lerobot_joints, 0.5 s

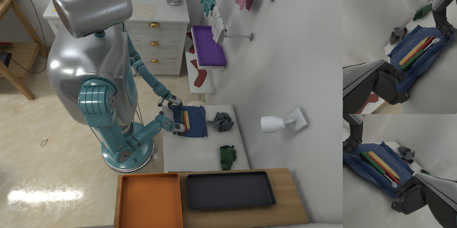R joints 6 17 -43 94 -15 -57 53, 390 -120 16, 0 0 -100, 100 0 0, 16, tips 15 32 125, 21 62 126, 4 63 125. L joints 12 16 -54 90 -18 -61 62, 385 76 15, 1 0 -100, -100 0 -1, 33, tips 15 -22 124, 21 -70 126, 4 -70 125. Torso joints 367. Base. Camera 239 -595 1079, 10 50 -86, 99 -7 8
{"right_j1.pos": 6.2, "right_j2.pos": 17.4, "right_j3.pos": -42.6, "right_j4.pos": 93.5, "right_j5.pos": -15.1, "right_j6.pos": -56.9, "right_j7.pos": 52.6, "right_grip.pos": 16, "right_thumb_x.pos": 15.2, "right_thumb_y.pos": 31.7, "right_thumb_z.pos": 124.6, "right_index_x.pos": 20.7, "right_index_y.pos": 62.3, "right_index_z.pos": 126.0, "right_middle_x.pos": 4.0, "right_middle_y.pos": 62.7, "right_middle_z.pos": 125.2, "left_j1.pos": 12.1, "left_j2.pos": 15.7, "left_j3.pos": -53.6, "left_j4.pos": 90.3, "left_j5.pos": -17.6, "left_j6.pos": -61.1, "left_j7.pos": 62.3, "left_grip.pos": 34, "left_thumb_x.pos": 15.2, "left_thumb_y.pos": -22.4, "left_thumb_z.pos": 123.9, "left_index_x.pos": 20.9, "left_index_y.pos": -70.4, "left_index_z.pos": 125.5, "left_middle_x.pos": 4.1, "left_middle_y.pos": -70.3, "left_middle_z.pos": 125.3, "t1.pos": 366.7, "forward.pos": 0.0, "left.pos": 0.0, "turn_left.pos": 0.0}

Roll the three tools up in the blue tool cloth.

{"right_j1.pos": 7.2, "right_j2.pos": 17.0, "right_j3.pos": -42.5, "right_j4.pos": 92.1, "right_j5.pos": -14.2, "right_j6.pos": -56.7, "right_j7.pos": 52.0, "right_grip.pos": 1, "right_thumb_x.pos": 15.3, "right_thumb_y.pos": 40.7, "right_thumb_z.pos": 124.7, "right_index_x.pos": 20.7, "right_index_y.pos": 51.6, "right_index_z.pos": 125.2, "right_middle_x.pos": 4.0, "right_middle_y.pos": 52.9, "right_middle_z.pos": 125.1, "left_j1.pos": 12.1, "left_j2.pos": 15.6, "left_j3.pos": -53.6, "left_j4.pos": 89.9, "left_j5.pos": -17.3, "left_j6.pos": -61.0, "left_j7.pos": 62.2, "left_grip.pos": 37, "left_thumb_x.pos": 15.4, "left_thumb_y.pos": -22.2, "left_thumb_z.pos": 123.9, "left_index_x.pos": 21.9, "left_index_y.pos": -73.4, "left_index_z.pos": 125.8, "left_middle_x.pos": 4.1, "left_middle_y.pos": -72.9, "left_middle_z.pos": 125.8, "t1.pos": 366.5, "forward.pos": 0.0, "left.pos": 0.1, "turn_left.pos": 0.0}
